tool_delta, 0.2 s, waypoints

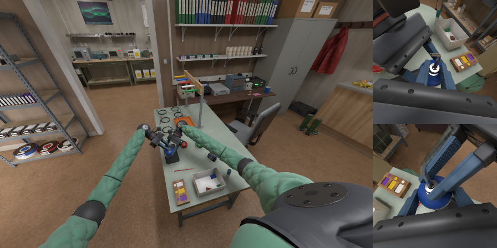R -125 707 606, -46 67 -59, -79 0 62, 69. L -127 668 606, 78 57 -25, -31 0 -95, 23. Camera 858, 0 60 80, 100 0 0

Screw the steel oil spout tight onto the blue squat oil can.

R499500499506500495490 L499500501494500504494
